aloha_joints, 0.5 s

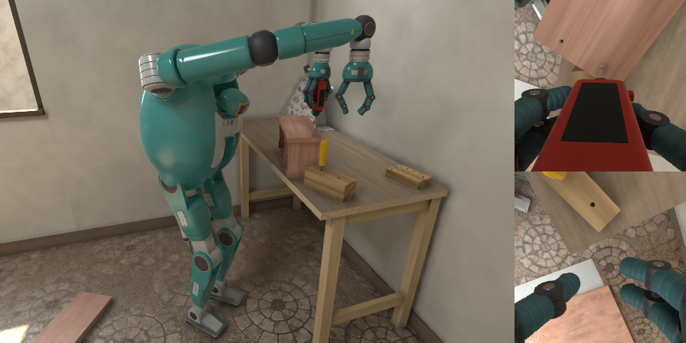R joints 113 14 -76 34 101 -98 22, 562 38 1096, 2 1 -100, 93 37 2, 30, tips 0 -24 146, 12 23 147, -12 23 147. L joints 107 72 -82 112 -69 86 120, 403 191 1073, -1 -3 -100, 52 85 -4, 35, tips 0 25 143, 12 -27 146, -12 -26 146. Torso joints 484. Base. Camera 713 -1000 1325, -39 83 -41, 90 43 1
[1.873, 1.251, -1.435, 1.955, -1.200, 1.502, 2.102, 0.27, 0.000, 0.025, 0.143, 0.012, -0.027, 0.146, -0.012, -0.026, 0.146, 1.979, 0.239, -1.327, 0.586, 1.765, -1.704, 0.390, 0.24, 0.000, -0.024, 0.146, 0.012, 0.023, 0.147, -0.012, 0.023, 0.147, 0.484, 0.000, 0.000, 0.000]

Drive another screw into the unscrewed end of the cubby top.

[1.895, 1.257, -1.416, 1.943, -1.170, 1.539, 2.074, 0.16, 0.000, -0.019, 0.117, 0.012, 0.012, 0.129, -0.012, 0.012, 0.129, 1.982, 0.252, -1.325, 0.613, 1.766, -1.703, 0.405, 0.24, 0.000, -0.025, 0.145, 0.012, 0.024, 0.146, -0.012, 0.024, 0.146, 0.483, 0.000, 0.000, 0.000]
